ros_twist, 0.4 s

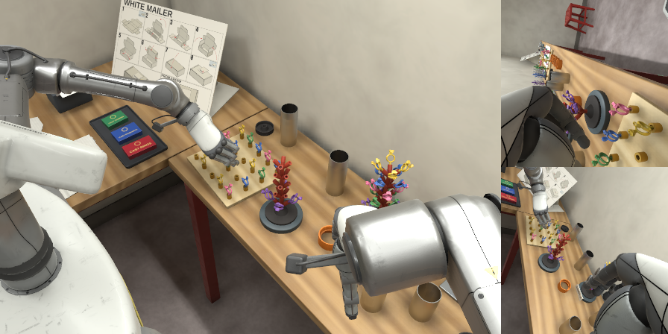R 388 -196 389, 0 0 -100, 71 70 0, 104, tips 9 -10 133, 25 112 135, 7 113 135, -11 113 131. L 575 330 110, 61 -15 -77, 25 97 2, 13, tips 15 -30 134, 17 -72 136, 7 -47 79, -11 -43 71. Base. Camera 69 -405 960, 43 56 -71, 77 -64 -3

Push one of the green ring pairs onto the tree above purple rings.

right_twist: {linear: {x: 0.000, y: 0.001, z: 0.000}, angular: {x: 0.00, y: 0.00, z: 0.00}}
right_gripper: {position: 0.104}
right_thumb: {thumb_x: 0.000, thumb_y: 0.000, thumb_z: 0.000}
right_index: {index_x: 0.000, index_y: 0.000, index_z: 0.000}
right_middle: {middle_x: 0.000, middle_y: 0.000, middle_z: 0.000}
right_ring: {ring_x: 0.000, ring_y: 0.000, ring_z: 0.000}
left_twist: {linear: {x: 0.029, y: 0.100, z: -0.048}, angular: {x: 0.10, y: 0.11, z: 0.39}}
left_gripper: {position: 0.014}
left_thumb: {thumb_x: 0.000, thumb_y: 0.000, thumb_z: 0.000}
left_index: {index_x: 0.000, index_y: 0.000, index_z: 0.000}
left_middle: {middle_x: 0.000, middle_y: 0.000, middle_z: 0.000}
left_ring: {ring_x: 0.000, ring_y: 0.000, ring_z: 0.000}
cmd_vel: {linear: {x: 0.000, y: 0.000}, angular: {z: 0.000}}
